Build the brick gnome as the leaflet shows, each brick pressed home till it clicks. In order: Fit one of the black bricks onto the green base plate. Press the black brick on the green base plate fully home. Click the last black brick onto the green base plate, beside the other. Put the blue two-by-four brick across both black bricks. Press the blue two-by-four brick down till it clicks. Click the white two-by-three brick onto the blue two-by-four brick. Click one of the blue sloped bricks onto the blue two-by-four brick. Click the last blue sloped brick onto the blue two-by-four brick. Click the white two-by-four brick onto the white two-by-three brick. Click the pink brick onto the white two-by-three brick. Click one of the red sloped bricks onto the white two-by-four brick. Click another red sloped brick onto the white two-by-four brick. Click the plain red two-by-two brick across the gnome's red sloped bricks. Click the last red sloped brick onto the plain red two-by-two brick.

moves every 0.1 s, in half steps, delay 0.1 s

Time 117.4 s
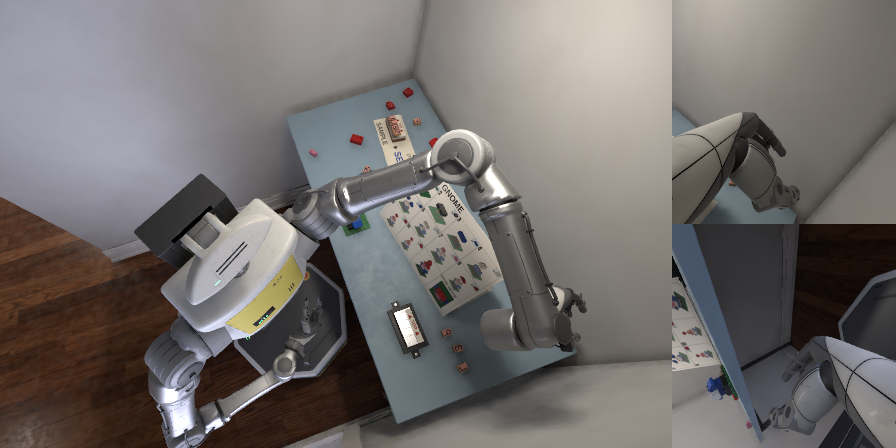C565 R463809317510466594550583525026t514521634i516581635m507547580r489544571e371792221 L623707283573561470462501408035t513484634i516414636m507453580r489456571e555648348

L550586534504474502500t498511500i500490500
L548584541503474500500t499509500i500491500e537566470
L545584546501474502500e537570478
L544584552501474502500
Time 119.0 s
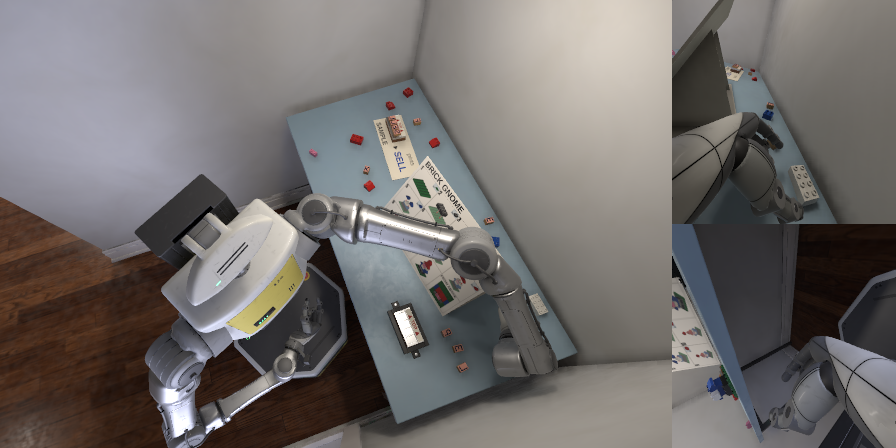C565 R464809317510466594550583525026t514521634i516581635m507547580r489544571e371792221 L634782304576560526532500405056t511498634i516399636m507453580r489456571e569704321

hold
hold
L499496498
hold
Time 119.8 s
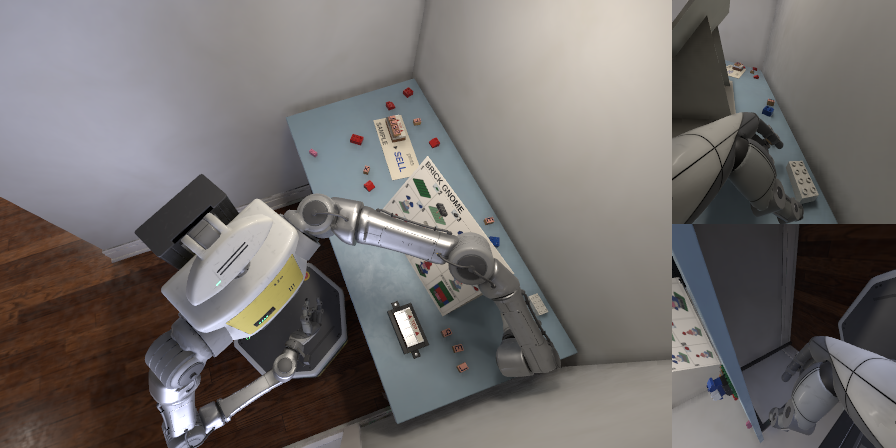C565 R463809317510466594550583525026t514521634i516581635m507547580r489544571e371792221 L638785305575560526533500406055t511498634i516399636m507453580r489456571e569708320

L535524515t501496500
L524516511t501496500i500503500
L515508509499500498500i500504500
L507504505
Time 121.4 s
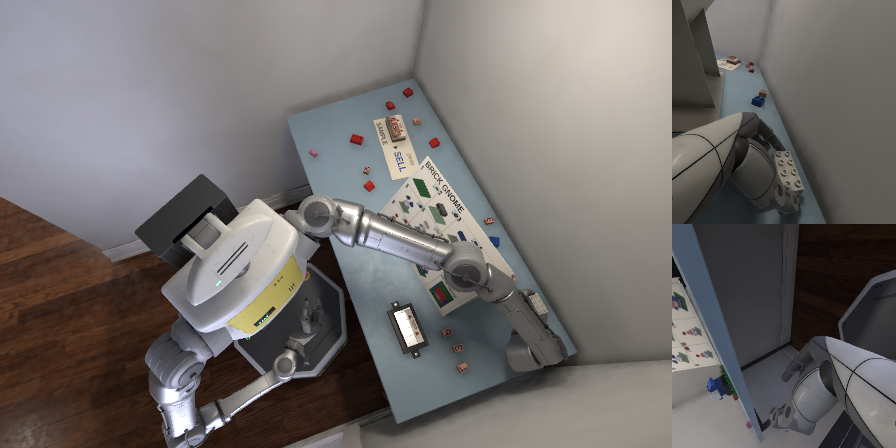C565 R463809317510466594550583525026t514521634i516581635m507547580r489544571e371792221 L646791308575560526533500406038t512487634i516412635m507453576r489456568e568715319

Lt501483498m500500497r500500497
L497494500t501483498m500500497r500499497
L496478498t501483498m500500497r500499497
L495458497t501483498m500500497r500499497
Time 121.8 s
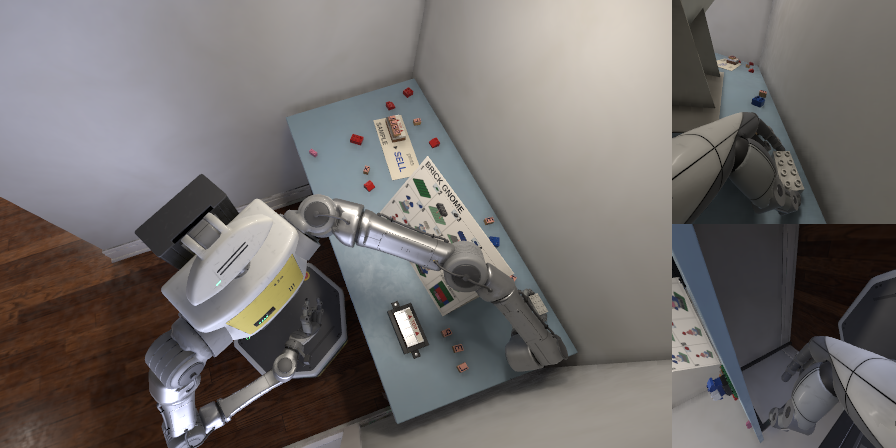C565 R464809317510466594550583525026t514521634i516581635m507547580r489544571e371792221 L646791308575560526533500406038t512487634i516412635m507453572r489456564e568714319

L494442499t501483498m500499497
L493436503499500498500t501483498r500499498
L488428510496500495500t501483498
L479422512493502495500t501483498m500499499r500499499
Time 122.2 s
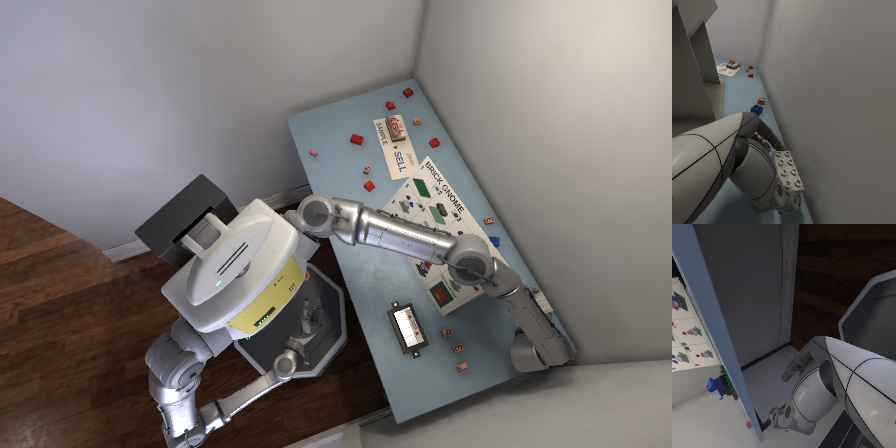C565 R463809317510466594550583525026t514521634i516581635m507547580r489544571e371792221 L645779308576560526533499406038t512487634i516412635m507452568r489455561e570702323

L471430503495504497500t501483498
L464442488499506498500t501483498
L455440472499510498500t501483498
L444428463497514500500t501483498
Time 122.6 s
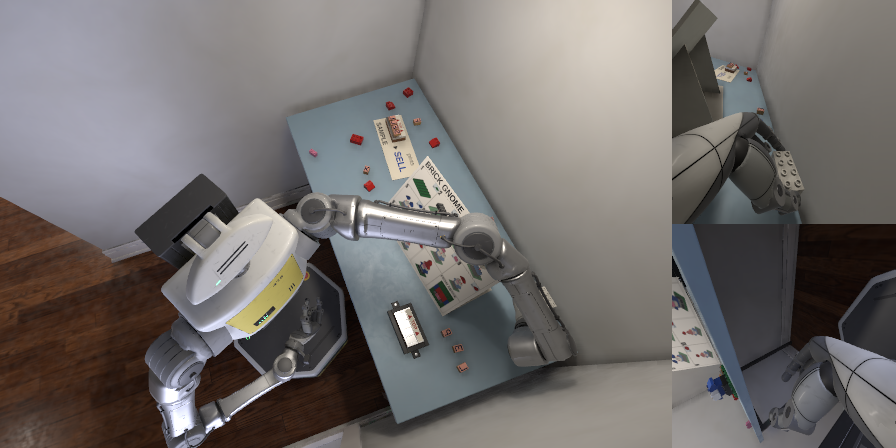C565 R463809317510466594550583525026t514521634i516581635m507547580r489544571e371792221 L639766307578559521529495404039t512487634i516412635m507451567r489454560e570689329

L431422458494516499500t501483498e485424510
L422424457492518499500t501483498
L415434455492518499500t500483498
L410444454493516501500t500483498
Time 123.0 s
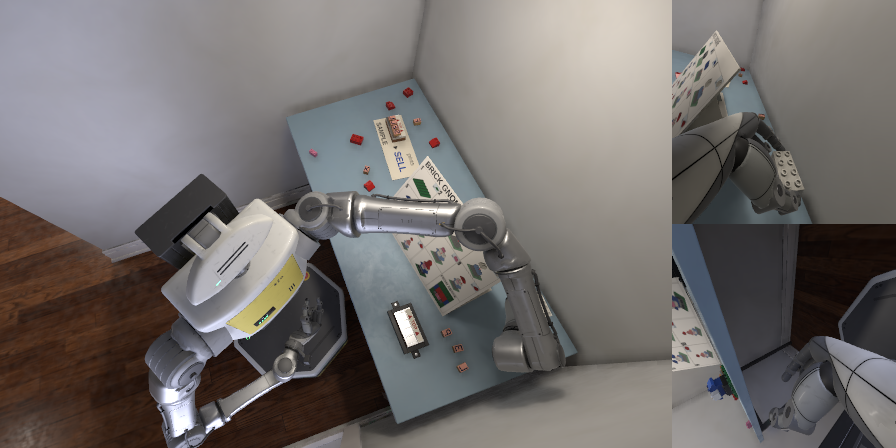C565 R463809317510466594550583525026t514521634i516581635m507547580r489544571e371792221 L625751298581558508517490402039t512487634i516412635m507451567r489454560e567673333

L404456454493516501500t500483498
L400462455493518501500t500483498
L395468456496518501500t500483498
L395474456498518501500t500483498
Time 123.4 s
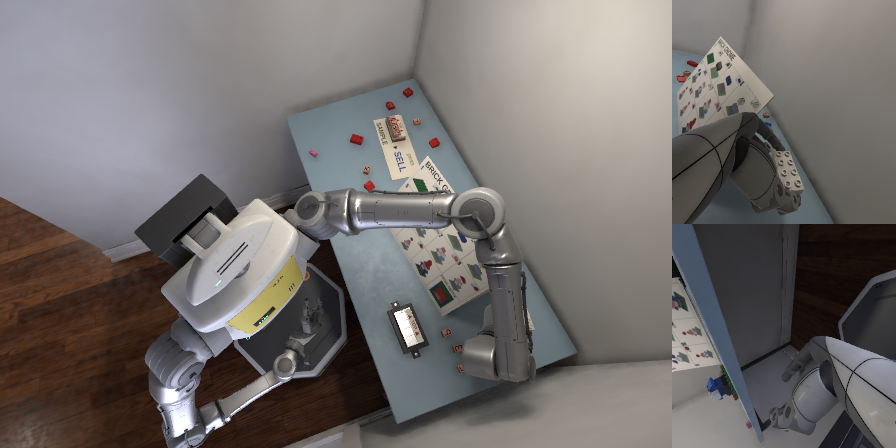C565 R463809317510466594550583525026t514521634i516581635m507547580r489544571e371792221 L606743288581559495504486401039t512487634i516412635m507451567r489454560e563665333

L393482455501518502500t500483498e476474458
L393488455504518502500t500483498e463464438
L389496461507516502500t500483498e460468427
L389506463508516501500t500483498e455476418
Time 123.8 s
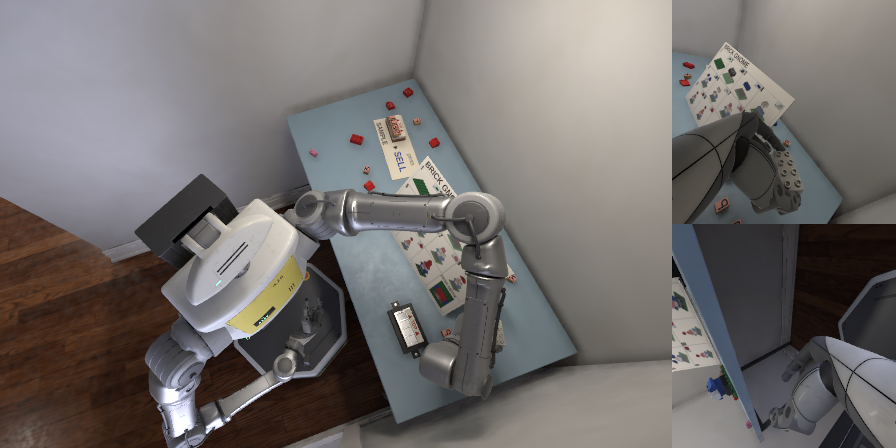C565 R463809317510466594550583525026t514521634i516581635m507547580r489544571e371792221 L584739279579559485491487401039t512487634i516412635m507451567r489454560e557658322

L389524471510518500500t500483498e452486411
L394540480510518500500t500483498e456504410
L403558491511516501500t500483498e467530414
L415574499510514500500t500483498
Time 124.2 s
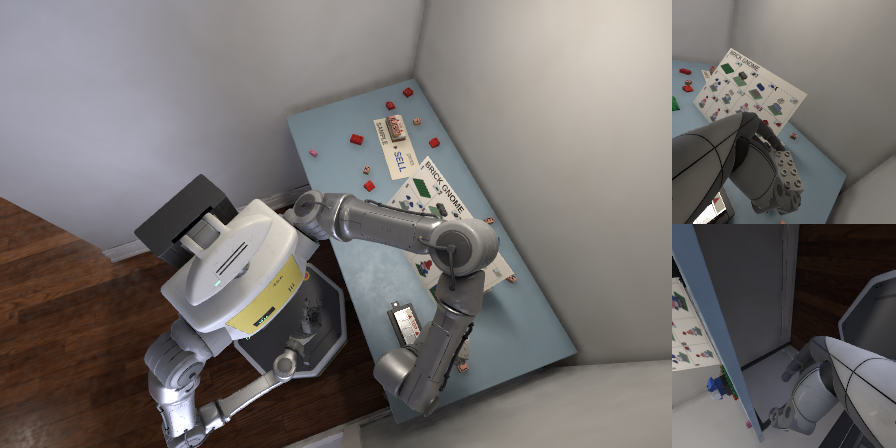C565 R463809316510466594550583525026t514521634i516581635m507547580r489544571e371792221 L562745273578560479479493402039t512487634i516412635m507451567r489454560e548659304

L423582506508510501500t500483498
L429578508506504501500t500483498e459550417
L445562508t500483498e458536431
L461544506t500483498e471530454
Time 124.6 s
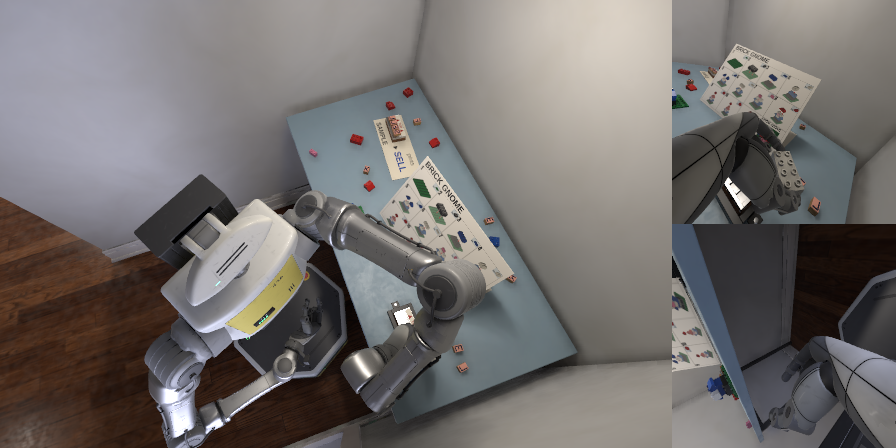C565 R464809317510466594550583525026t514521634i516581635m507547580r489544571e371792221 L547761274577560478473499404039t512487634i516412635m507451567r489454560e540669288

L478524505t500483498
Lt500483498
L500500503t500483498
Lt500483498
